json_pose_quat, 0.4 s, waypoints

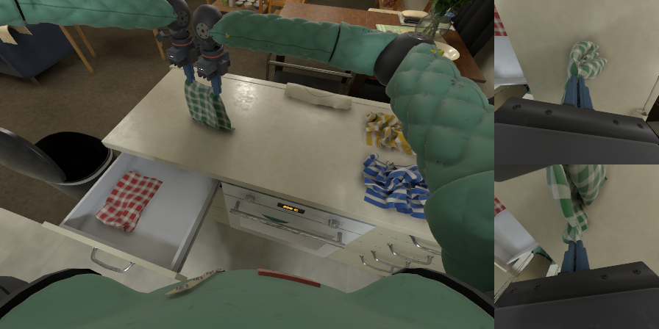R 766 107 1135, 0 0 -100, 82 -57 0, 2. L 841 215 1134, 0 1 -100, 82 -57 -1, 2. Base. Head 0 55. Camera 133 2 1580, 57 0 -82, 0 -100 0
{"right": {"position": [0.766, 0.107, 1.135], "rotation": [0.000, 0.886, 0.464, 0.001], "gripper": 0.002}, "left": {"position": [0.841, 0.215, 1.134], "rotation": [0.004, -0.886, -0.463, -0.001], "gripper": 0.002}, "base": [0.000, 0.000, 0.000], "head": [-0.002, 0.959]}

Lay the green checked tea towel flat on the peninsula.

{"right": {"position": [0.675, 0.171, 1.021], "gripper": 0.004}, "left": {"position": [0.748, 0.280, 1.021], "rotation": [0.004, -0.886, -0.464, -0.001], "gripper": 0.003}}
